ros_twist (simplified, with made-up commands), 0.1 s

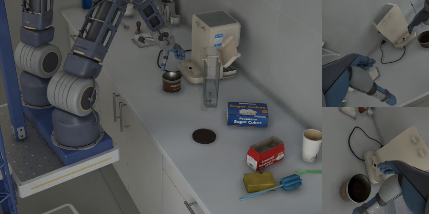R 719 113 115, 0 -1 -100, 91 42 -1, 81, tips 13 -19 98, 18 98 99, 3 99 100, -11 99 97. L 600 341 299, 0 0 -100, -100 0 0, 81, tips 13 10 103, 18 -89 104, 3 -89 105, -11 -90 102. Camera -298 -1358 1067, 46 70 -54, 83 -55 0

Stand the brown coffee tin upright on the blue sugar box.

right_twist: {linear: {x: 0.004, y: -0.004, z: -0.042}, angular: {x: 0.00, y: 0.00, z: 0.00}}
right_gripper: {position: 0.081}
right_thumb: {thumb_x: 0.000, thumb_y: 0.000, thumb_z: 0.000}
right_index: {index_x: 0.000, index_y: 0.000, index_z: 0.000}
right_middle: {middle_x: 0.000, middle_y: 0.000, middle_z: 0.000}
right_ring: {ring_x: 0.000, ring_y: 0.000, ring_z: 0.000}
left_twist: {linear: {x: 0.000, y: 0.000, z: 0.000}, angular: {x: 0.00, y: 0.00, z: 0.00}}
left_gripper: {position: 0.081}
left_thumb: {thumb_x: 0.000, thumb_y: 0.000, thumb_z: 0.000}
left_index: {index_x: 0.000, index_y: 0.000, index_z: 0.000}
left_middle: {middle_x: 0.000, middle_y: 0.000, middle_z: 0.000}
left_ring: {ring_x: 0.000, ring_y: 0.000, ring_z: 0.000}
